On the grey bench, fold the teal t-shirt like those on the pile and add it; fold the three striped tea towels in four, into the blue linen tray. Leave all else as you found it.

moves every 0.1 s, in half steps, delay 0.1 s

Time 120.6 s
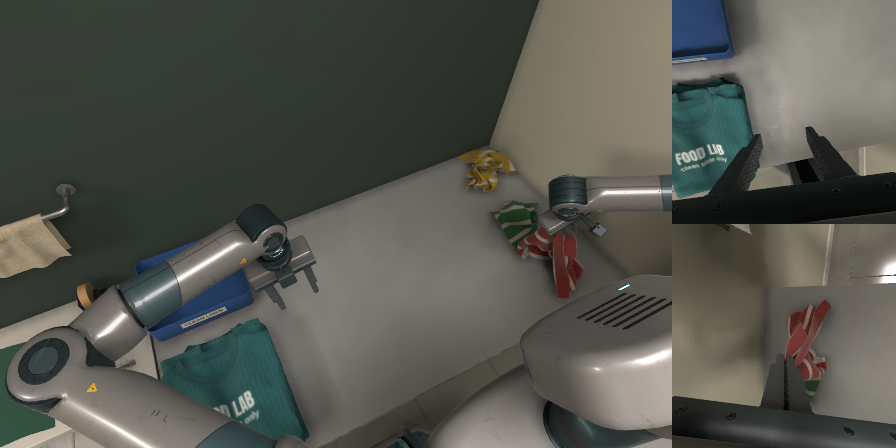C553 R646724410545585526418551474002e693645365 L469706353514599504588485545070e402636288

R443428493499522517500e477472525 L502502505503466484500
R443430493498522519500 L500504504503466484500
R440432496500524520500 L502504505501468483500
R438432495503524521500 L503504504499468479500
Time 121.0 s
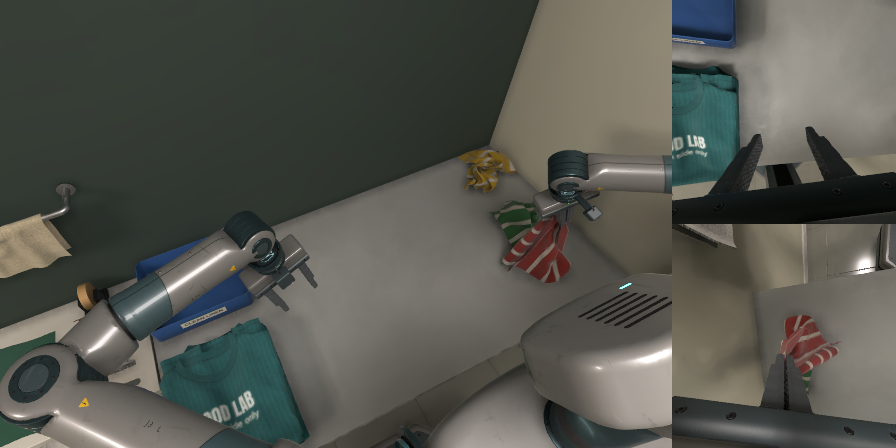C553 R637713409539590519411542484002e691641368 L470707354522597509576477560070e400639283

R434432495506526520500 L505504504497470479500
R432430495508526521500 L505504504495470478500
R429430496508526521500 L506504505495470478500
R427430495508526521500 L509504504496470476500
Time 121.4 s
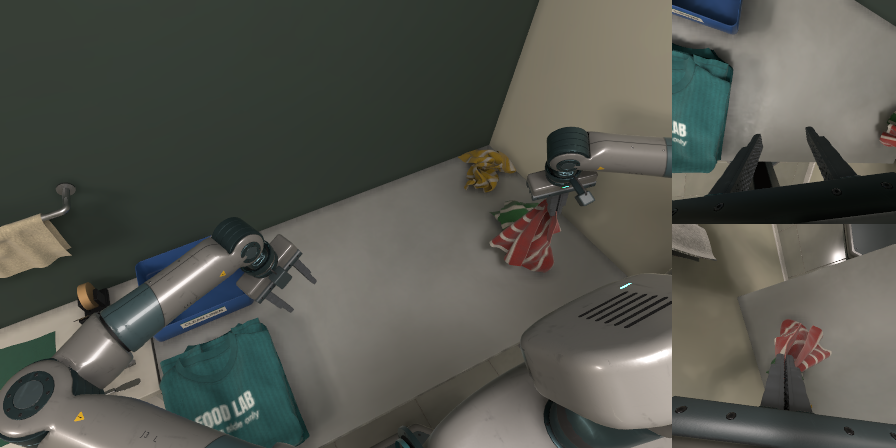C553 R626702409531594517405532499002e687638372 L470708355531594512562470573070e398642279

R424432493508524521500 L510502507496470476500
R424432493508526521500e464464530 L511504505496472476500
R421434494508526521500 L510504507495472478500e495512482
R421434494508526521500 L512504508495472478500
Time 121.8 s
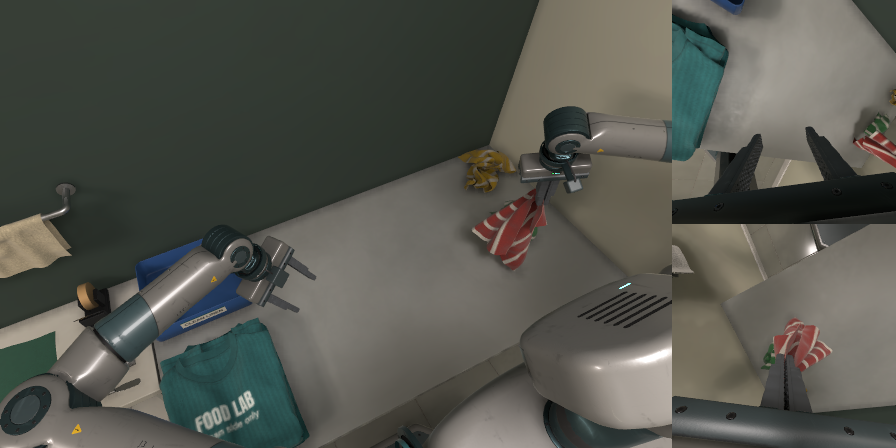C553 R614692408522596518403520513002e683634376 L472708356541590515545465582070e397645275

R421436494506524520500 L512504508495470478500
R422438492508524521500 L512504508493470477500
R422440492507526523500 L512504508493470477500
R423444490507526523500 L514504509495470478500
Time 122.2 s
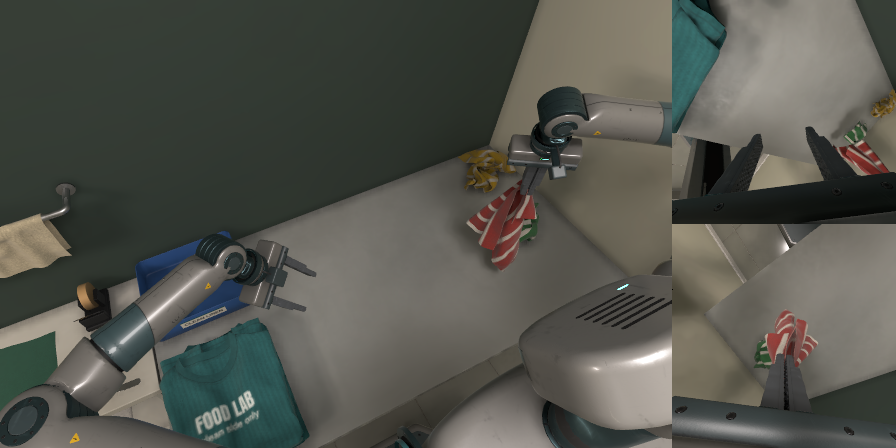C553 R602681408514597519404508527002e676628381 L474709358549585520526464590070e396647272

R422446492507526523500 L514504509495470478500
R424448493508526521500 L514506507494472475500
R425452491506528520500 L512504508494472475500
R425454489506528520500e454468523 L512506508492472474500
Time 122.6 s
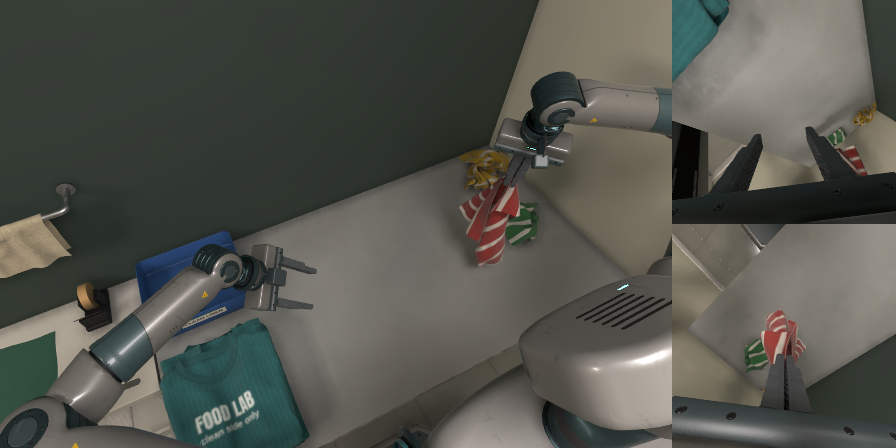C553 R589673407505598521409495541002e670623384 L476710360556579525506465594070e396650269

R425454489506528520500e453464520 L514504509491474476500
R425456489506528520500 L516506508490474475500
R427456490506530520500 L516506508490474475500
R427458490506530520500 L516506508490474473500
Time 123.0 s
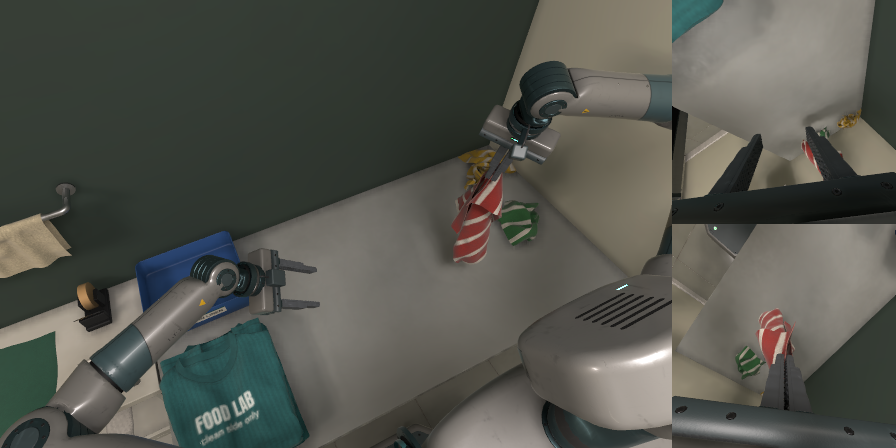C553 R577666406498597524418485555002e663618388 L478712361562572530488471595070e396654266

R427458490506530520500 L515506509492474474500
R425460489506530520500 L517508510492474474500
R425462489506530520500 L517508510491474476500
R426464488508530521500 L520508509490474475500
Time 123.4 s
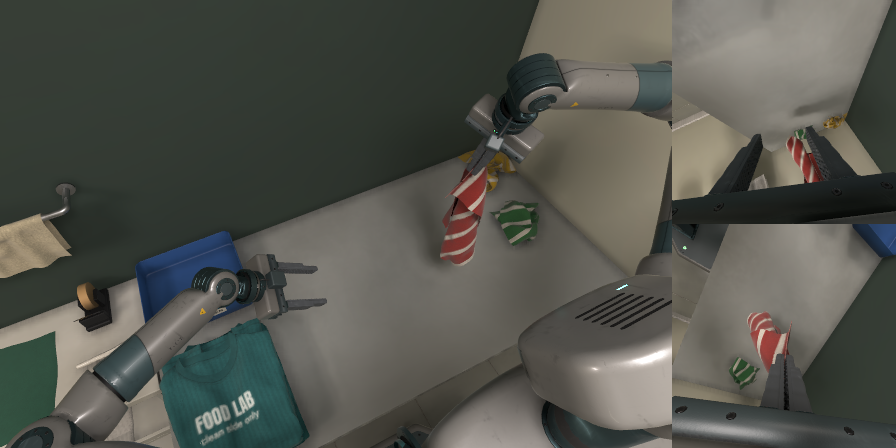C553 R565660404492596528430474567002e655613391 L480713363567564536470478593070e396657264

R428464488508530521500 L519508511490474475500
R428466488505528522500e445468510 L519508511490474473500
R428468488505528522500 L519508511490474473500
R429470487506528520500 L517508510491474476500
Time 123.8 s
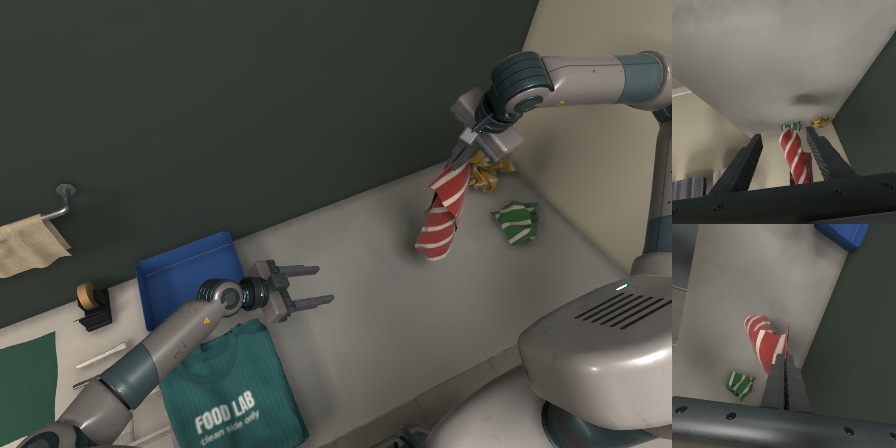C553 R553654403486593533446465576002e646608393 L483715365570557543455489589070e396661263

R439476489505526518500 L516508508492478479500
R451480491504520515500 L513506506494482484500
R472488494502512510500
L506500501498494495500
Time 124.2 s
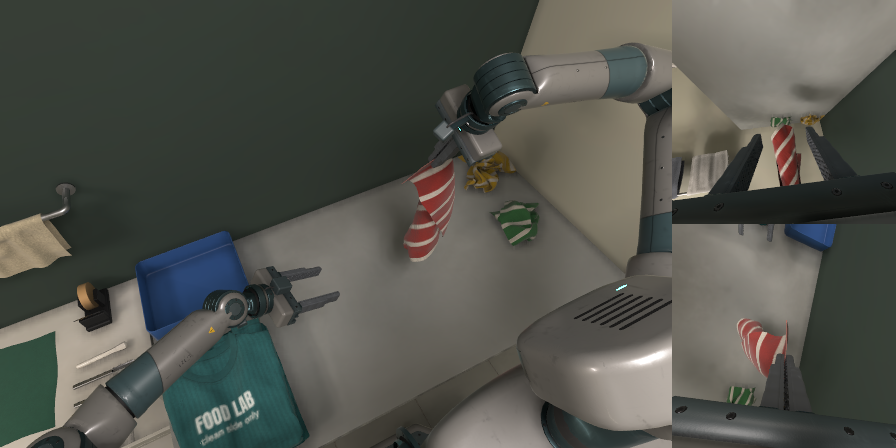C553 R543651401482591537460459582002e637604394 L485716367571551549444499583070e397664261

R499496497
hold
hold
L503498499
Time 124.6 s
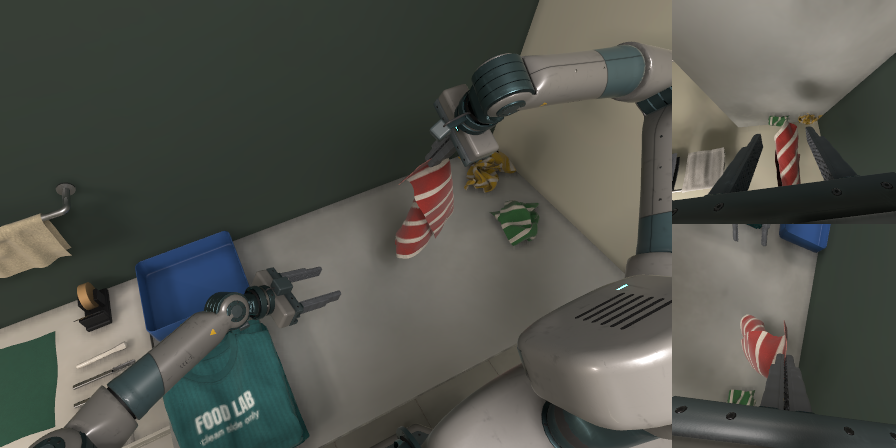C553 R542650401481591538462458582002e636603394 L486716367571550550442500582070e397664261

hold
hold
R505500498
hold
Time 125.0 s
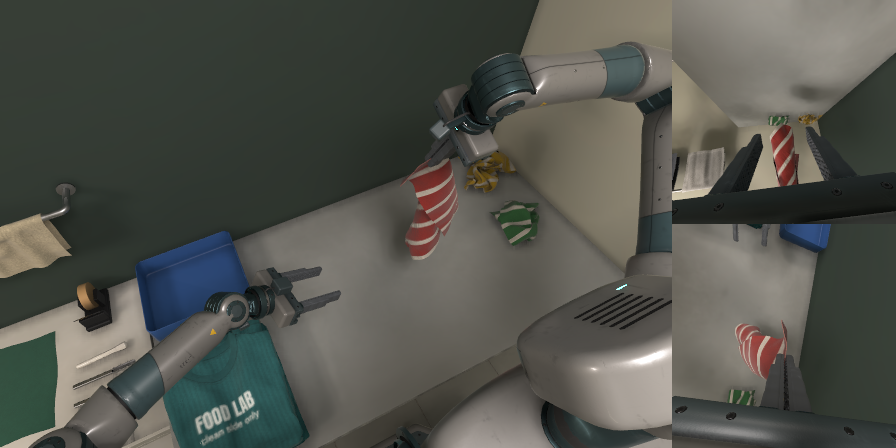C553 R542650401482591538462458582002e636603394 L486716367571550550442500582070e397664261

hold
hold
hold
hold
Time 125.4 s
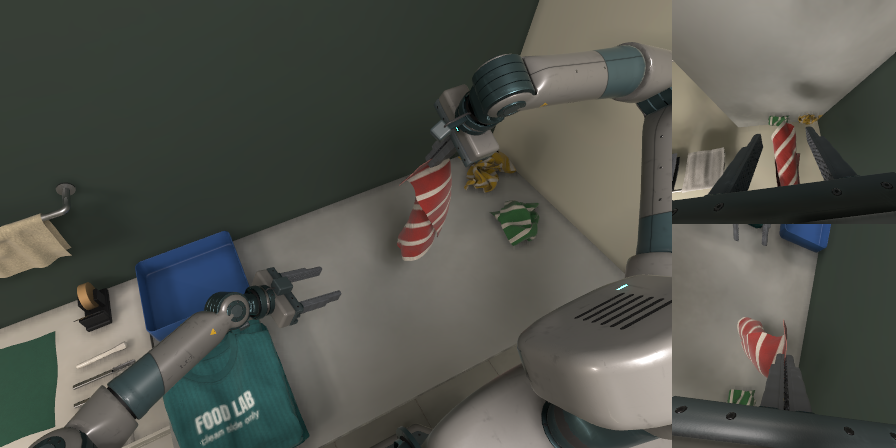C553 R542651401481591538462458582002e636603394 L486716367571550550442500582070e397664261

hold
hold
hold
hold
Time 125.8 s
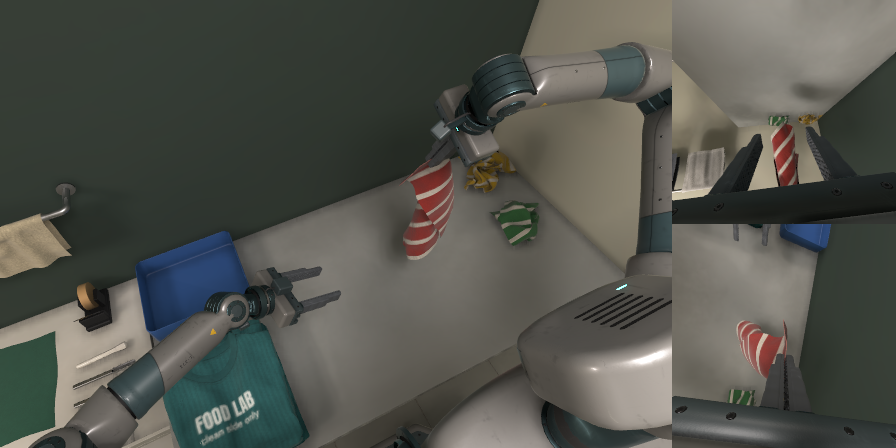C553 R542651401482591538462458582002e636603394 L486716367571550550442500582070e397664261

hold
hold
hold
hold
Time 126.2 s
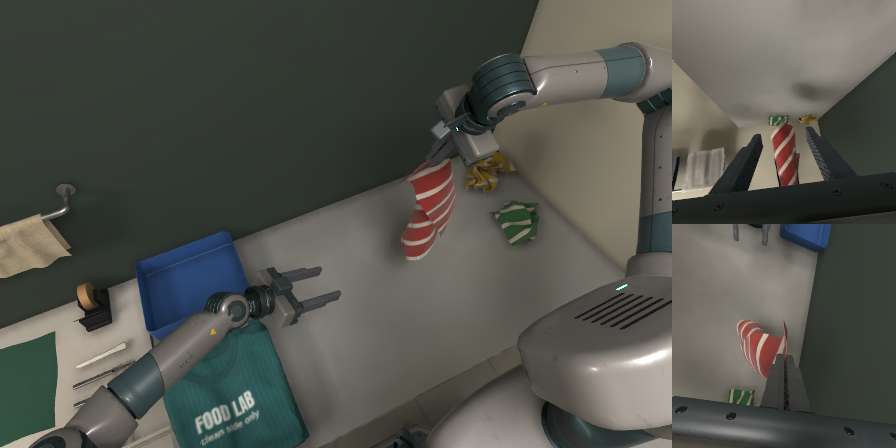C553 R542651401482591538462458582002e636603394 L486716367571550550442500582070e397664261

hold
hold
hold
hold
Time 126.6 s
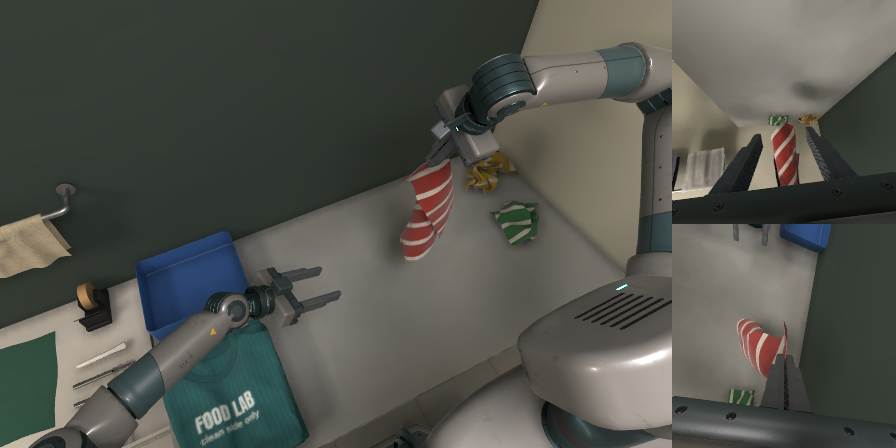C553 R542651401482591538462458582002e636603394 L486716367571550550442500582070e397664261

hold
hold
hold
hold
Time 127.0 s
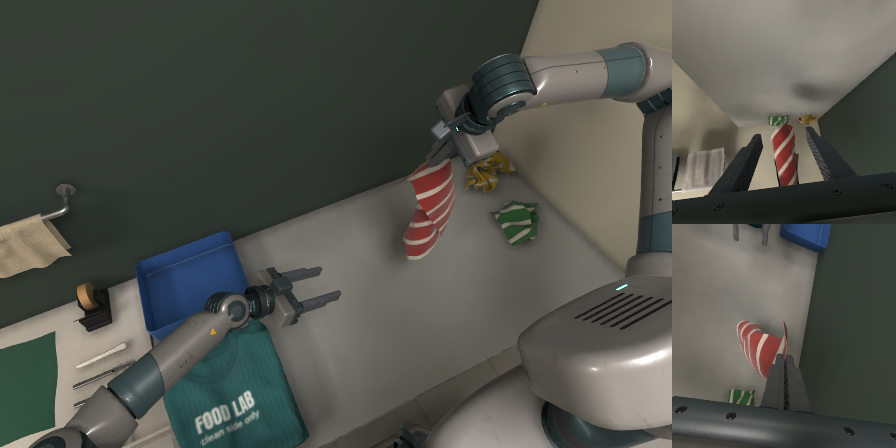C553 R542651401482591538462458582002e636603394 L486716367571550550442500582070e397664261

hold
hold
hold
hold
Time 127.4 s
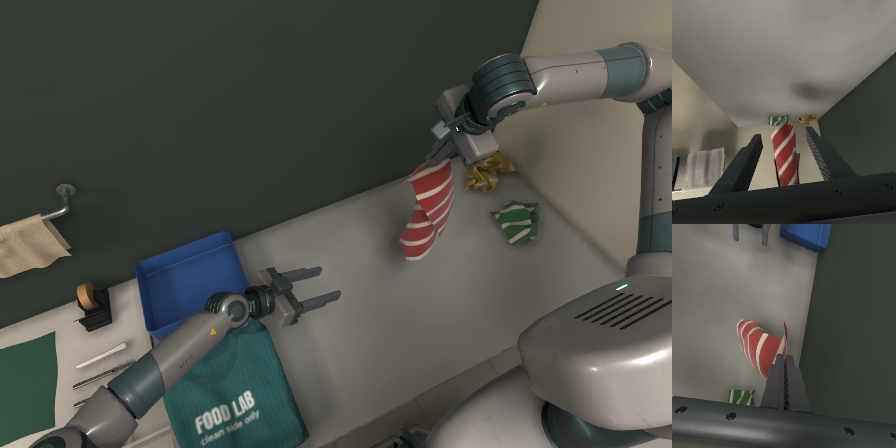C553 R542651401482591538462458582002e636603394 L486716367571550550442500582070e397664261

hold
hold
hold
hold
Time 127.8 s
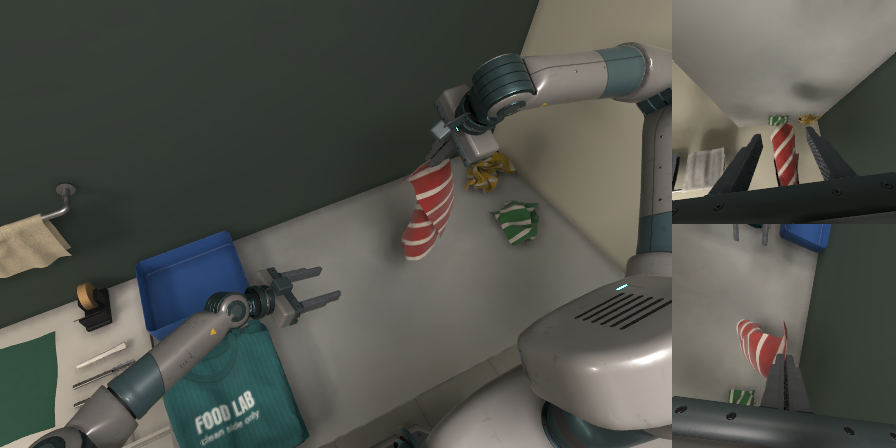C553 R542651401482591538462458582002e636603394 L486716367571550550442500582070e397664261

hold
hold
L504480502504502500500
L504460506509504500497e497492501
L507430512514506498500e498490504
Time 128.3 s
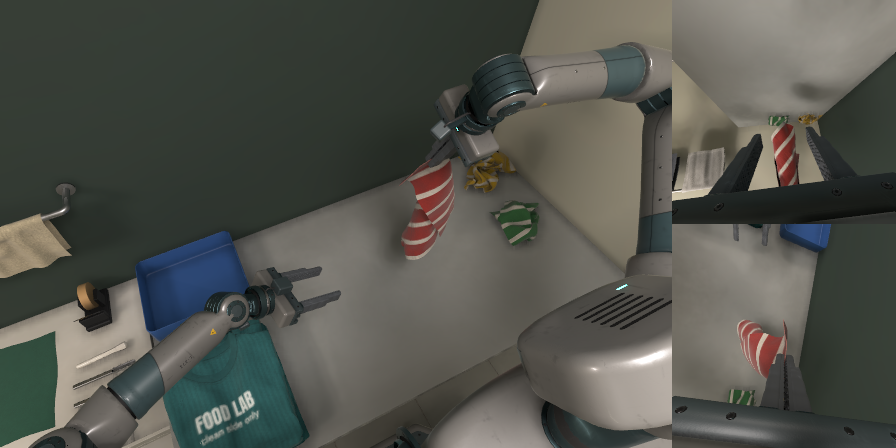C553 R542651401482591538462458582002e636603394 L486716367571550550443500582070e397664261

L512410517520506496497e498488504
L518396522523508493500e500492509
L524392524525508494497
L530392530526510492500
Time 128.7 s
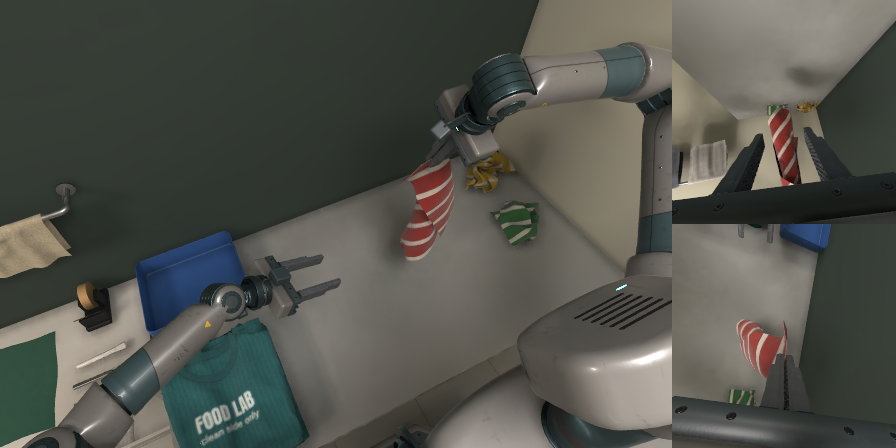C553 R542650401482591538462458582002e636603394 L487704370573544552445493583064e396662261

L538392533528510493500
L545396536528510493500
L548400538530510492494
L555406539530512492500
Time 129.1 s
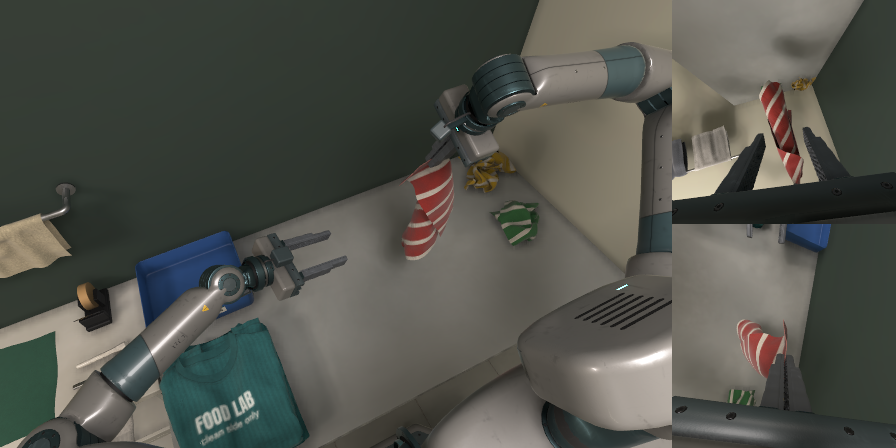C553 R542651401482591538462458582002e636603394 L492687375578534553449483585061e397662266

L560414541532512493500
L568422543528510491500
L575430546527506490496
L581438549522504490500e530514582
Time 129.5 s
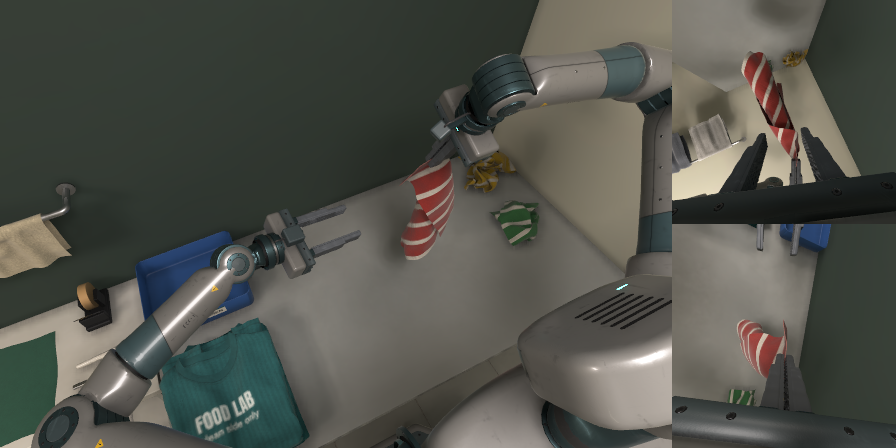C553 R542651401482591538462458582002e636603394 L501673382582522552454471584055e400665275

L584448548520502490500e536510588
L575460542517502492500
L562472533512502493500
L540484519
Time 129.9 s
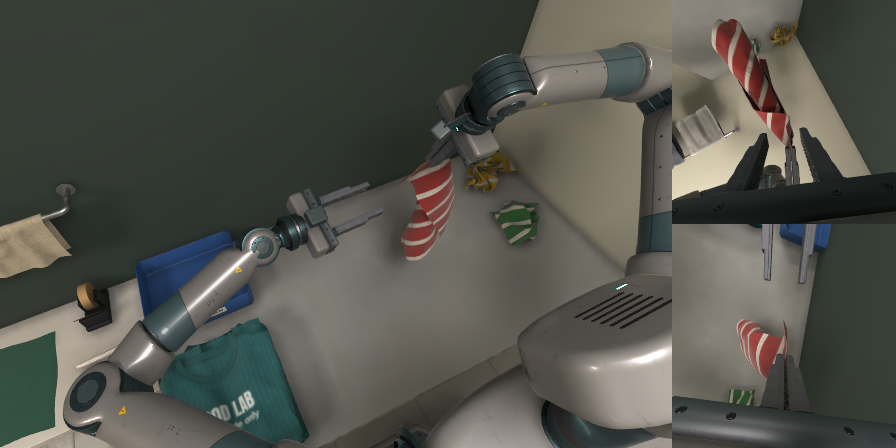C553 R542651401482591538462458582002e636603394 L514664390584511553454464581051e404666288

hold
hold
L502498496502500501500
hold
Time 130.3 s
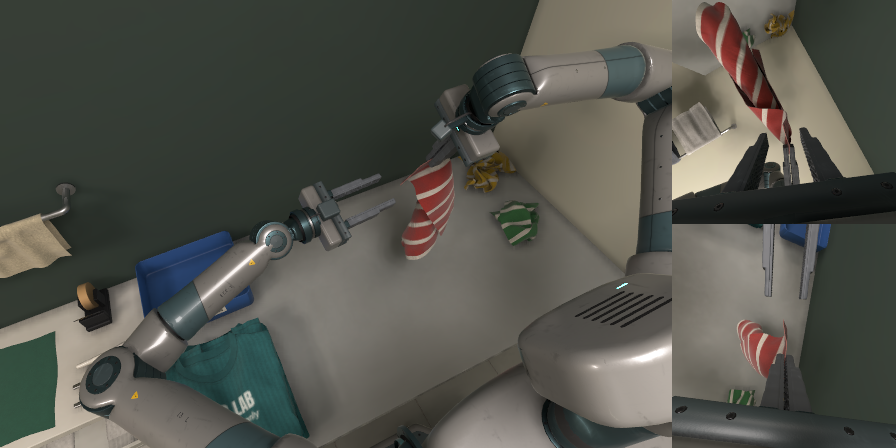C553 R542651402481591538462458582002e636603394 L518662393585508552454462580051e407667293

hold
hold
hold
hold
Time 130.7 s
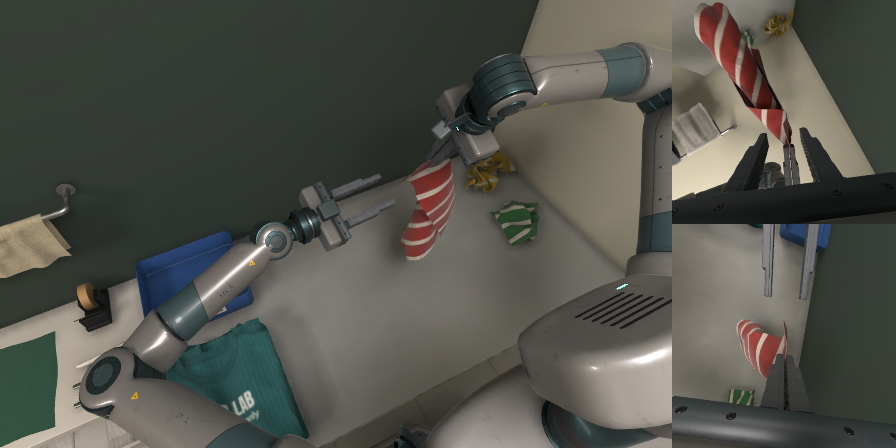C553 R542651401481591538462458582002e636603394 L518662393585508552454462580051e407667293

L504498497
hold
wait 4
L512498503500500500496
L521500512500500500489
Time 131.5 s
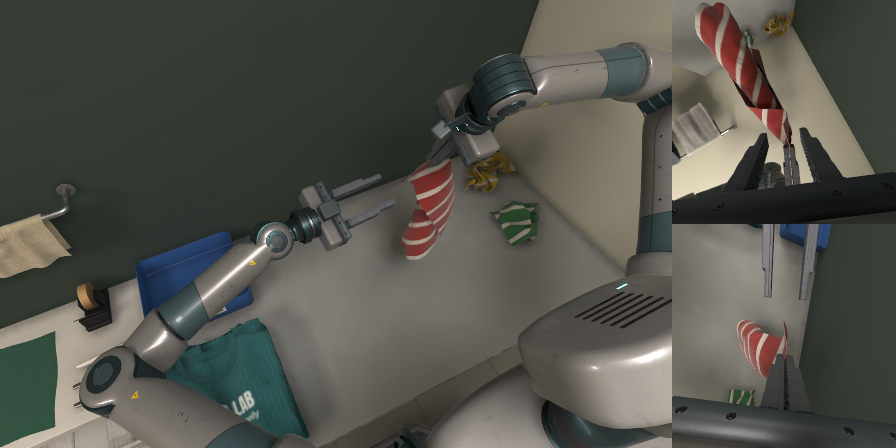C553 R542651401481591538462458582002e636603394 L519662393585508552454462580051e407667293

L536504523
L547506531500498500493
L556508537
L557506538500498500497
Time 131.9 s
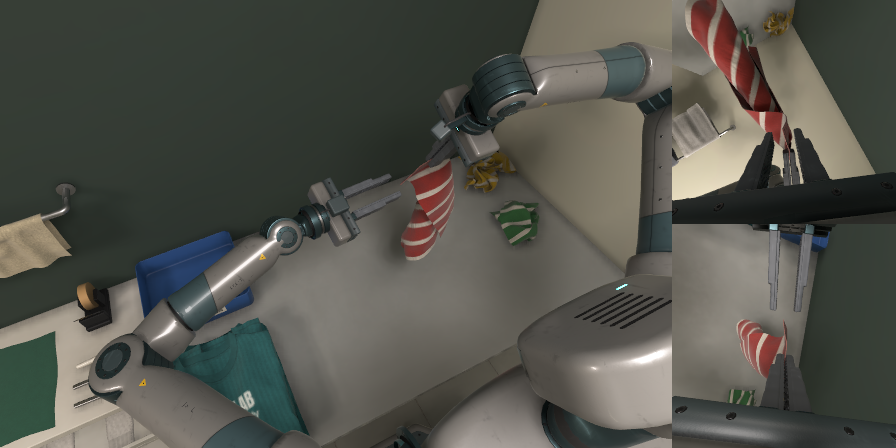C553 R542651401482591538462458582002e636603394 L524663397585508552454462580033e409666298

L549504532
L539504525
L525502514
hold
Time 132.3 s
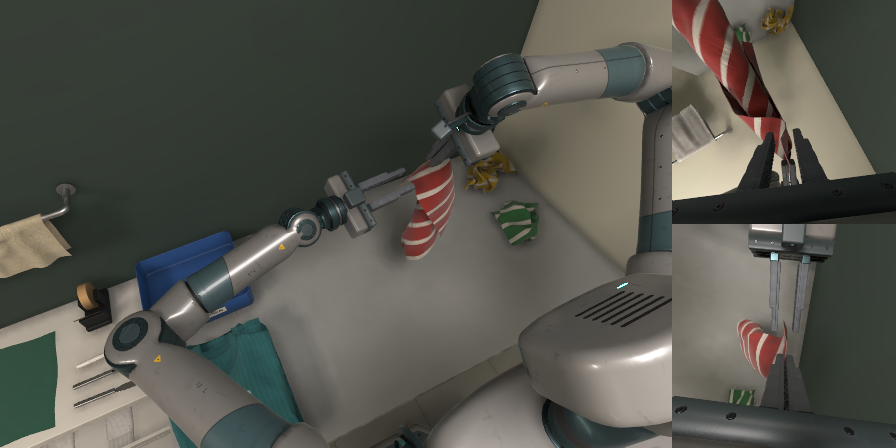C553 R543651402481591538462458582002e636603394 L532664402584508553454462580030e414663306

hold
L499498497500500500470
hold
hold
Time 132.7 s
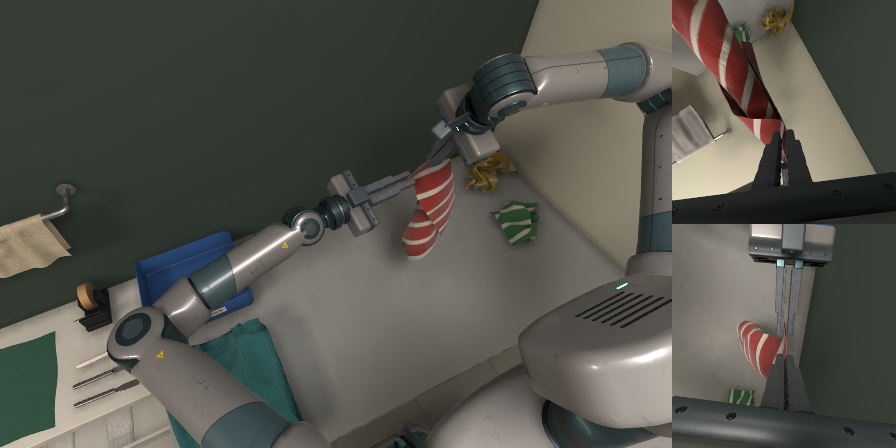C553 R542651401481591538462458582002e636603394 L533665403585508553454462580002e415662308

L502498496
hold
hold
hold
R501498498500500500527
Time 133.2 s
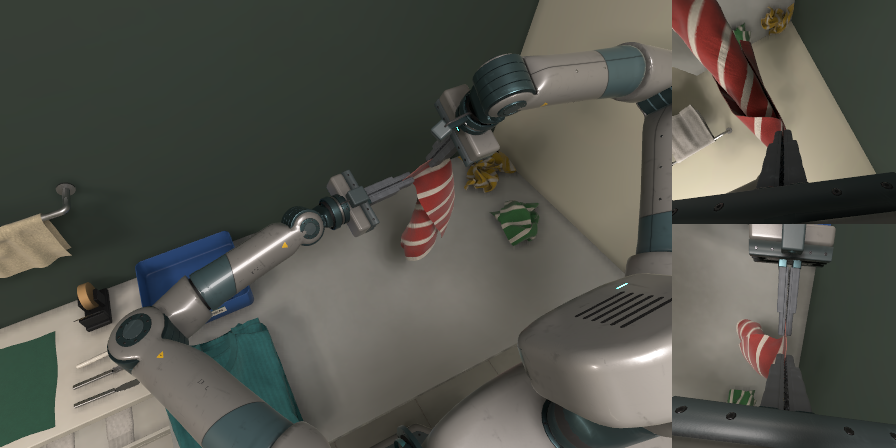C553 R542651402481591538462458582002e636603394 L533665403585508553454462580002e415663308

hold
hold
hold
R500498496502500501521
